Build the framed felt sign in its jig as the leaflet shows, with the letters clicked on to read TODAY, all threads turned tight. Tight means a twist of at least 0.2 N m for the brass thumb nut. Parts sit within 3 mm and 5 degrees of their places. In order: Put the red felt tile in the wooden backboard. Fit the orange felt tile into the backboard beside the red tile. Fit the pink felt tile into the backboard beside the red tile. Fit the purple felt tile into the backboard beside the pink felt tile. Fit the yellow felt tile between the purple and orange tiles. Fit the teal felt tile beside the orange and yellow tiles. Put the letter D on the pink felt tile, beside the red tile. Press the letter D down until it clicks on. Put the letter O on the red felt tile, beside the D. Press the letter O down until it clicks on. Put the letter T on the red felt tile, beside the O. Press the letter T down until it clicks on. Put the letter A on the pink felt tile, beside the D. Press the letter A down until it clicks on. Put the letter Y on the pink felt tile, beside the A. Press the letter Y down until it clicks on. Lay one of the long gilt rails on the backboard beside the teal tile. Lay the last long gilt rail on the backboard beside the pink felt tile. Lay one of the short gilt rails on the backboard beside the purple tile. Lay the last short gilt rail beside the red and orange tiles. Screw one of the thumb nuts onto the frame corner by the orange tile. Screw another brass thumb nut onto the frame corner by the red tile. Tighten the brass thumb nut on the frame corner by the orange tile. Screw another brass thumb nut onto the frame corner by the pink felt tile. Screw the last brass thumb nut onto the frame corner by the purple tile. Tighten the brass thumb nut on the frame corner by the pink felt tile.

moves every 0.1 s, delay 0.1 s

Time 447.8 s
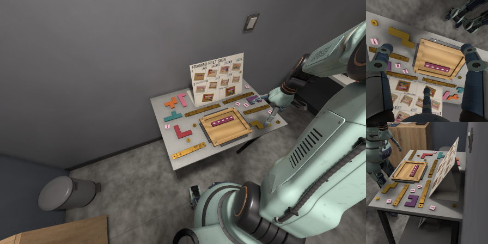C557 R610624347500600499401500486142t500418647i571541647m429541647e571513287

hold
R500503499
R500511499e499511500
R500519499e498522499
R500524498e498527499
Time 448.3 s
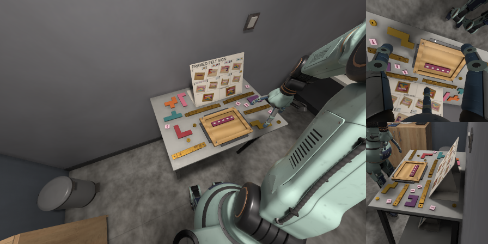C557 R610626346500600499401500486142t500418647i571541647m429541647e571512286

R500522499500500500500e499524500
R500522502e499523501
R500520502e499521499
R500518501e499520499
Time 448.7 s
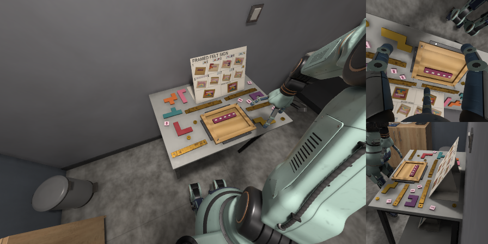C557 R610626346500600498401500486142t500418647i571541647m429541647e570513286

R500517501501500500500e499519499
R500514501e498518497
Re498513497
R500501500
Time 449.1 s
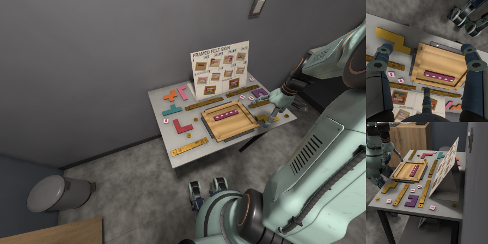C557 R610624345500600499401500486142t500418647i571541647m429541647e570513285

hold
hold
hold
R496494500t500503500i497498500m503498500
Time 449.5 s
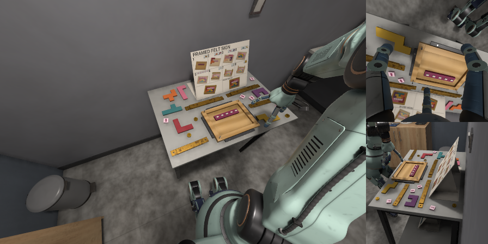C557 R610624346500600499401500486142t500418647i571541647m429541647e569514285

R491489501500501500500t500512500i490494500m510494500
R480489501i490494500m510494500
R470491502500502500500t500510499i491495499m509495499
R461494503500503500500t500506500i491495500m509495500
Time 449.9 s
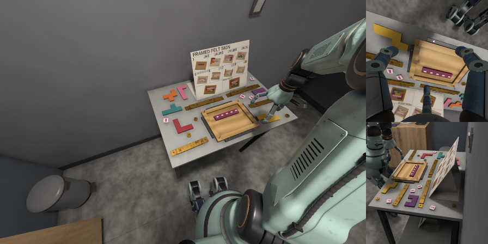C557 R603620346500600499401500488124t500430647i561535647m439535647e567512282

R456497504500503501500t500505500i490495500m510495500
R453499504500503501500t500505500i490494500m510494500
R453500504500503500500t500507500i490494500m510494500
R453500503500503501500t500508500i490494500m510494500
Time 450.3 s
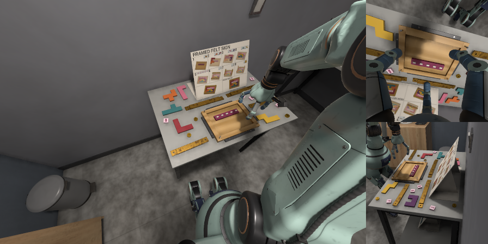C557 R581618348501600499400501493099t500438647i548528647m452528647e558509278

R452500503500503501500t500508500i490494500m510494500
R453500504500503501500t500508500i490494500m510494500
R453500504500503501500t500509500i490494500m510494500
R453500504500503501500t500509500i490495500m510495500
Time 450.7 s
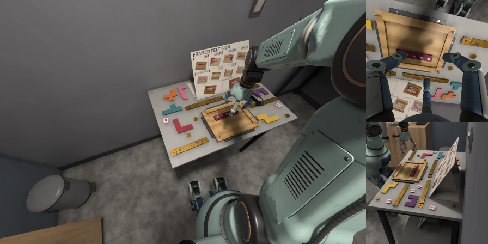C557 R563618349501600499400501497077t500447647i537521647m463521647e555509277

R453500504500503501500t500511500i495497500m505497500
R454500504500503501500t500512500i496498500m504498500
R454500504500503501500t500508500i499499500m501499500
R453501503500503501500t500502499i494496498m506496498
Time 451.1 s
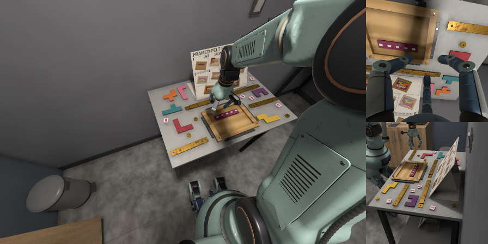C557 R540618351501600500400501503056t500462647i530517647m470517647e549509278

R452501503500503501500t500504500i499500500m501500500
R453500504500503501500t500504499i496498499m504498499
R453500504500503501500t500506499i494497499m506497499
R453502504500503501500t500501500i502501500m498501500
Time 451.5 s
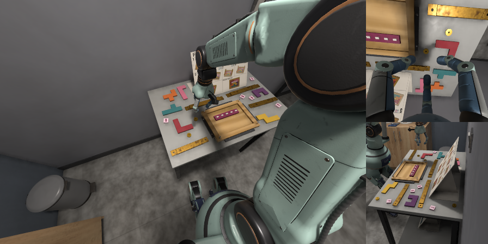C557 R521618353501600500400501507048t500466646i527516646m473516646e545511281

R454505504500503501500i504502501m496502501
R456511503500503501500
R460520503500503501500
R467530503500503501500
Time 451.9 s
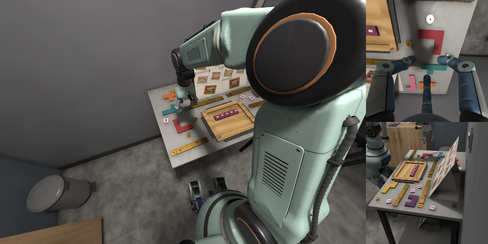C557 R500623355501600499401501512051t500466646i529517647m471517647e535517289

R475537502501503501500
R485538501501502501500
R493533501500502501500
R497526500
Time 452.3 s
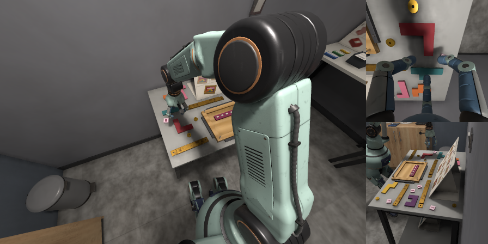C557 R492637355500600500401501515052t500466646i529517647m471517647e530523294

R499519500
R500509500
hold
R501500500
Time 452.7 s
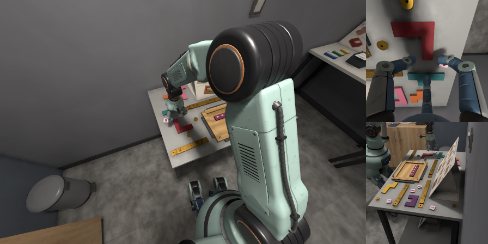C557 R492644355500600500401500516052t500466646i529517647m471517647e527526298

hold
R500501499
R500503498
R500507497
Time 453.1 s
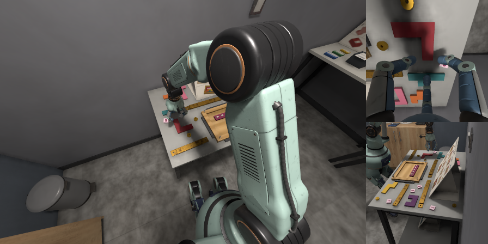C557 R492644355500600500401500516052t500466646i529517647m471517647e528526298

R500512497
R500517497
R500521498
R500521499
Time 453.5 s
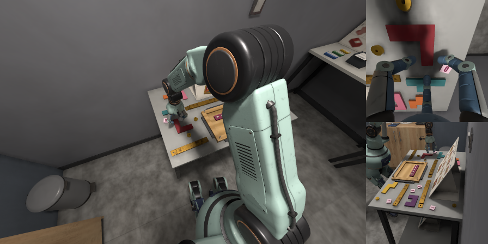C557 R492651354500600500401500516052t500466646i529517647m471517647e526529300

R500519499
R500514500
R500508500
hold
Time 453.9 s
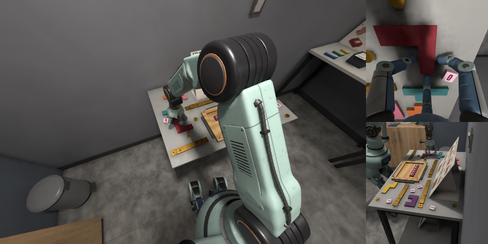C557 R492658354500600499401500516052t500466646i529517647m471517647e525532303

hold
Rt500505500i495497500m505497500
Rt500511500i489494500m511494500
Rt500511500i489494500m511494500
Rt500506500i496498499m504498499
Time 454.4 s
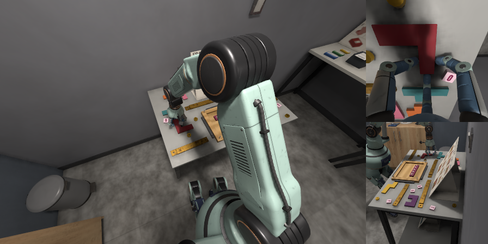C557 R492658354500600500401500516038t500473647i523513647m477514647e524532303

Rt500502498i496497497m504497497
Rt500503497i494496496m506496496
R500499500t500503498
R500491500i495497498m505497498
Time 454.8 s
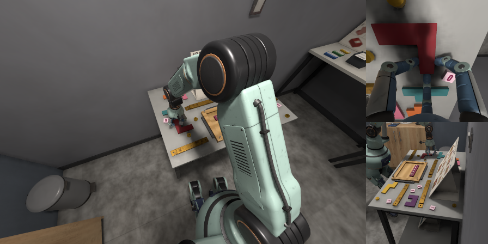C557 R492658354500600500401500516036t500473646i522513646m478513646e525532303

R502481501500502500500
R513472504500509500500
R526467507500518500500
R541473510500529500500
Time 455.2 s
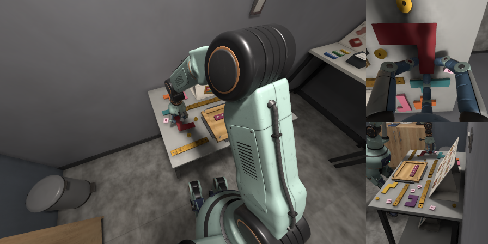C557 R496648355500600500403500526036t500473646i522512646m478512646e528528300

R553484513500538500500t500505498
R558493515500542500500
R560498516499543500500
R560500516499543499500
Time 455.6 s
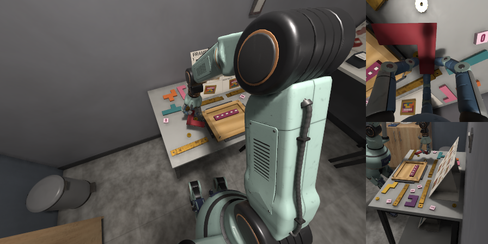C557 R522642361499600500440499580036t500473646i522513646m478513646e541522298

R558500515500542499500
R558500515500541499500
R558501515500539500500
R555505515500530500500
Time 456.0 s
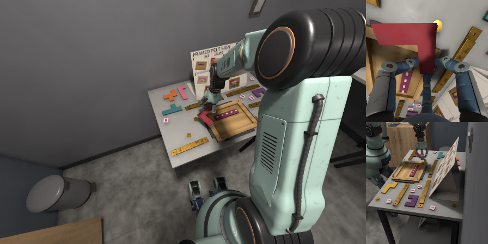C557 R545642367500600500491500600036t500473646i522513646m478513646e548523300

R545510512500518499500
R526516507500509499500
R508520502
R500515500
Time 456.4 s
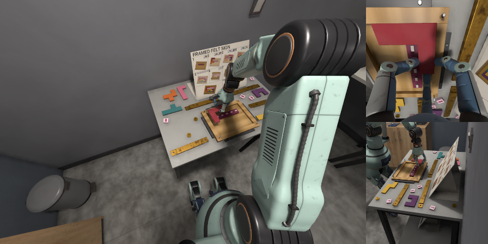C557 R560647371499600499516501599036t500473646i522513646m478513646e555527305

R499507500
hold
hold
hold
R500504500501500501500
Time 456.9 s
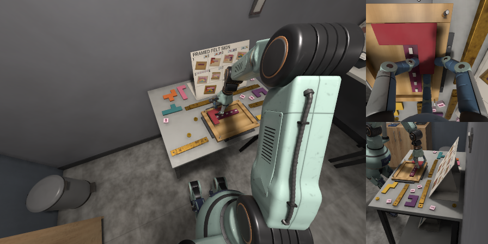C557 R560650371500600500516500599036t500473646i522513646m478513646e555529307

R500508499501501502500
R500508499
R500505500
hold
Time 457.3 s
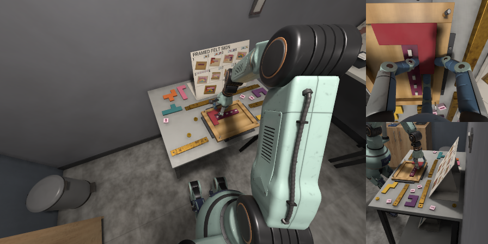C557 R560653371498600501517500599036t500473646i522513646m478513646e556530308

hold
Rt500503500i496497499m504498499
Rt500501500i499499500m501499500
Rt500499500i501501500m499500500
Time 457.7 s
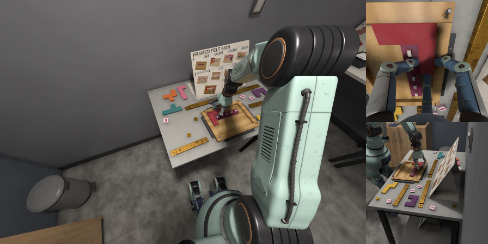C557 R560653371498600501517500599037t500473646i523513646m478513646e556530308

R500500500t500497500i502501500m497501500
hold
hold
hold
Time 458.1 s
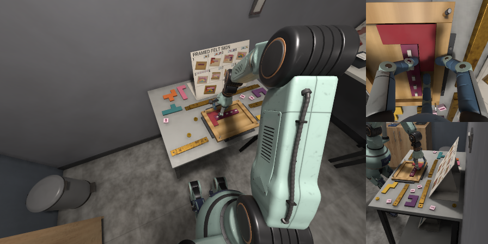C557 R560653371498600501517500599042t500471646i525514647m475514646e556530308

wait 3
R500495500
R499490500
R500484500i502501500m499501500
R500479500t500499500
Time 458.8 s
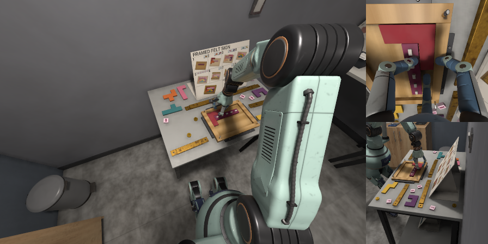C557 R560650371498600501517500599042t500470646i525514647m475514646e556528306

R500479500i502501500m499501500
R500482500i501501500m499501500
R501489500t500499500
hold
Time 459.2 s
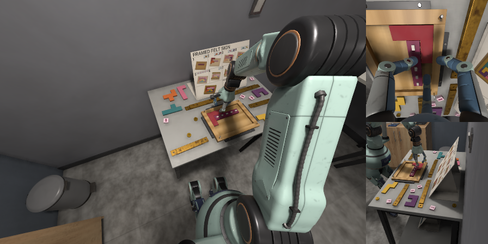C557 R560642371498600501517499599045t500470646i527515647m473515646e556525303

R500500500
hold
B500499501
B501495508
B502488521
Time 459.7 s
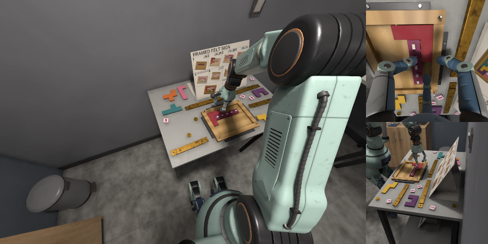C557 R560641371498600501517500599046t500469646i527516647m473515646e556525302

B503480536
B504474546
B505471550
B505472549
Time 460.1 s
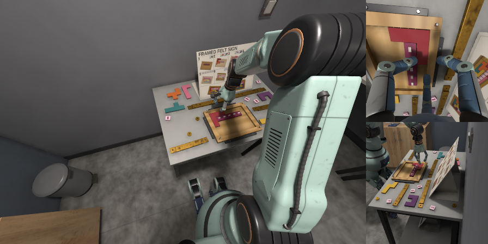C557 R560641371498600501517500599046t500469646i527516647m473515646e556525303

B504476543
B503482531
B502491516
B503496504
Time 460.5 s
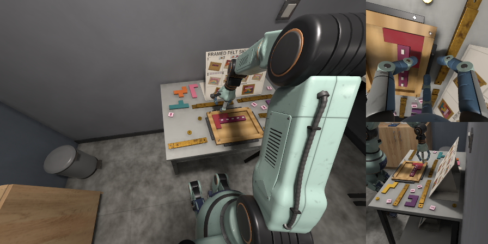C557 R560642371498600501517500599046t500469646i527516647m473515646e555525302

B507492499
B514483499
B520476500
B524472500
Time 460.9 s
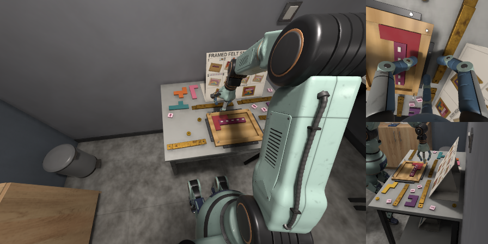C557 R561641371498600501517499599046t500469646i527516647m473515646e556525303

B524470500
B523472500
B519477500
B513484500
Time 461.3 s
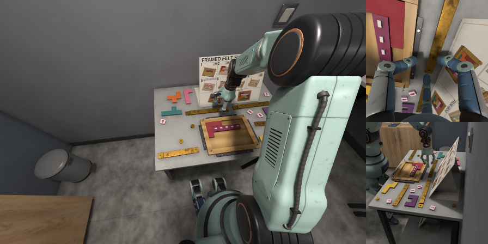C557 R560642371498600501517500599046t500469646i527516647m473515646e555525302

B506492500
hold
hold
hold
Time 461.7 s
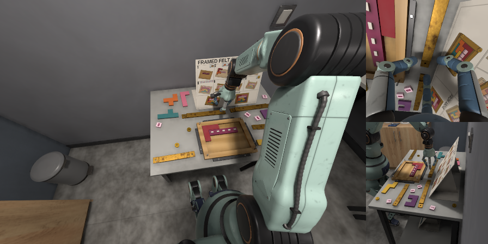C557 R560642371498600501517500599046t500469646i527516647m473515646e555525302

hold
hold
hold
R493493500500498500500t500496500i504502500m496502500
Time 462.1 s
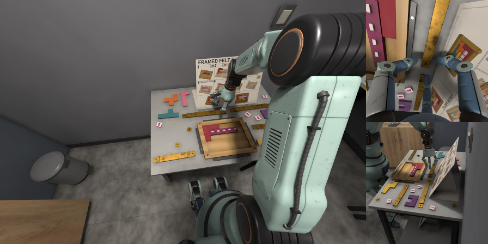C557 R560642371498600501517500599046t500469646i527516647m473515646e556525302

R485487500500494500500t500489500i510506500m490506500
R470487500500488500500
R457491501500482499500
R448496503500478499500
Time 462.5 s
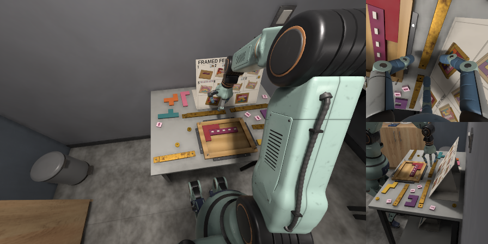C557 R553637371498600501507500600064t500460646i534520647m466520647e553523300

R444498505500476500500
R442499508500475500500
R442500511500474500500
R444501515500474500500
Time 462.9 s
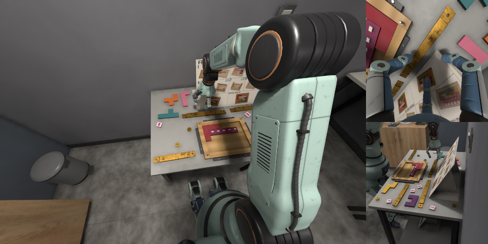C557 R530636374499600500472500596069t500458646i537521647m463521647e543525302

R445500520501474500500
R447500524501474501500
R449501526500475501500
R451505529500475500500
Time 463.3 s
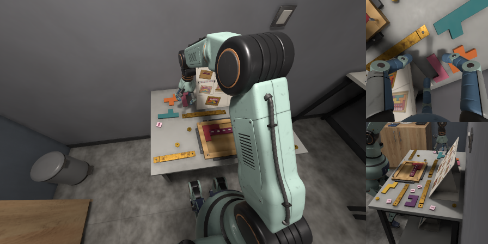C557 R503636383500600500433500574069t500458646i537521647m463521647e530539311

R454510530501475500500
R462519527501478500500
R471526521501482500500
R483527513501488501500
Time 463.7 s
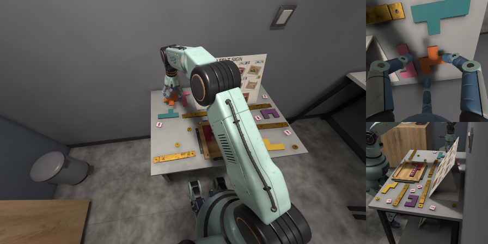C557 R484642395501600499411501546069t500458646i537521647m463521647e519561320

R494523506501494501500
R500512502
R500504501
hold
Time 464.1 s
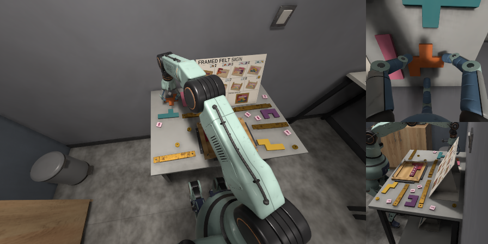C557 R481650398500600500408500538069t500458646i537521647m463521647e518567322

hold
R502505501
R503510501
R502513501
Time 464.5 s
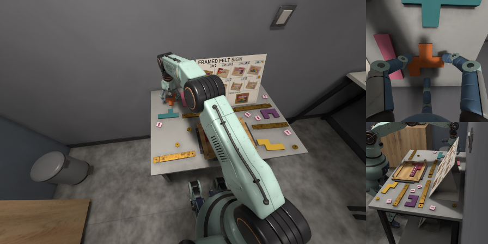C557 R481651398500600500408500538069t500458646i537521647m463521647e518567322

R500514501
R500514501
R500511500
R501506500
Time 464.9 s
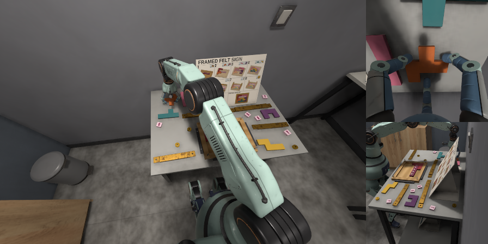C557 R482657398500600500408500539069t500458646i537521647m463521647e518570323

hold
hold
hold
Rt500505500i495497500m505497500
Rt500511500i490494500m510494500
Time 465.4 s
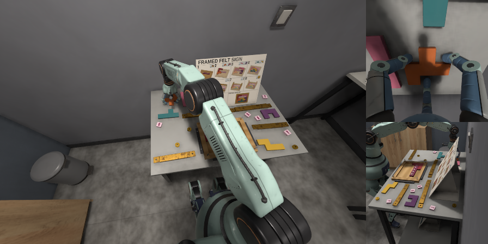C557 R482658398500600500408500539069t500458646i537521647m463521647e518570323

Rt500511500i489494500m510494500
Rt500511500i489494500m510494500
Rt500508501i493496500m507496500
Rt500502499i496498498m504498498
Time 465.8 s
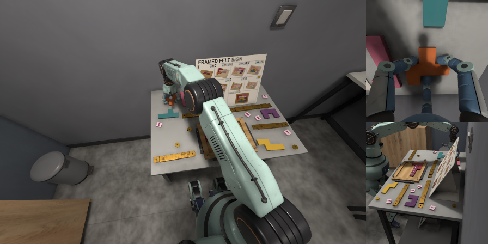C557 R482658398500600500408500539045t500470647i526515647m473516647e518570323

R499499500t500503498i494497497m507496497
R499492500
R501482499500502500500t500507498i492497498m510494497
R506473493500510500500
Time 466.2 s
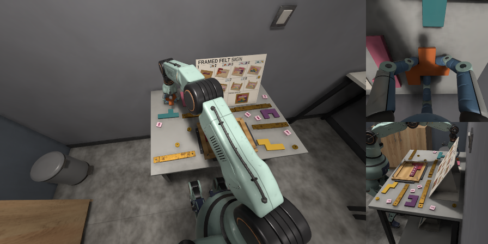C557 R482657398500600500408500539043t500471646i525514646m473515646e518570323

R511470486499519500500
R519474477499529500500t500505499
R527481468499537500500i492498498
R531488462499541500500
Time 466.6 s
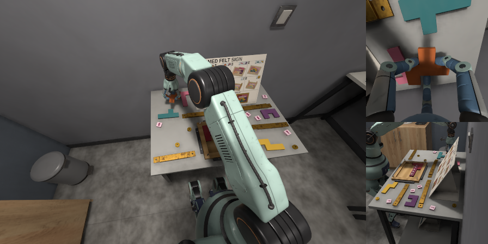C557 R486645392500600500422500562041t500473646i524513646m473515647e522554318

R531495461499542500500
R531499462499542500500
R533500461499543500500
R532499461499542500500
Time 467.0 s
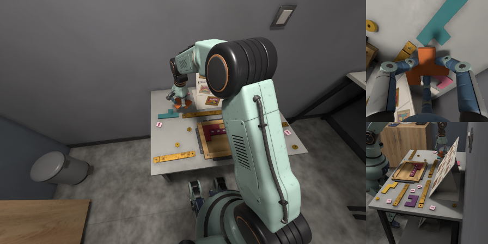C557 R502642373499600501483499599041t500473646i524513646m473515647e532530304

R532499461499542499500i492499498
R532500462499542499500
R532500461499542500500
R531500462499542500500
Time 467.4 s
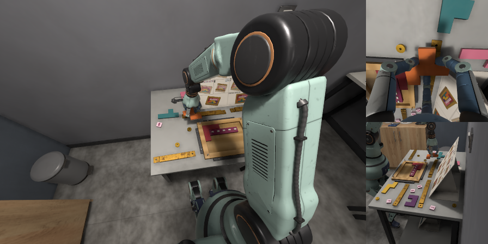C557 R516642356500600501546499589042t500473646i524514647m473515647e539519294

R532500461499543500500
R532500461499542500500
R532500461499543500500
R531502462499542500500
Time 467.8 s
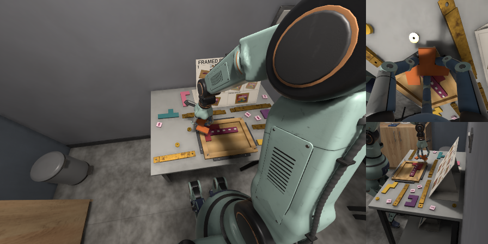C557 R529642341500600500586500550042t500473646i524514647m473515647e544513285

R532504462499542500500
R528508466500541499500
R522512473500536499500
R515515482499526500500
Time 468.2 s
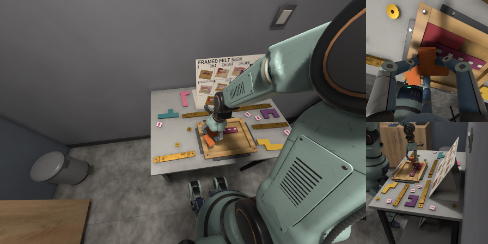C557 R541644325500600500599500489042t500473646i524514647m473515647e549509277

R508515491499515500500
R503511498500507499500
R500506500
R499502500
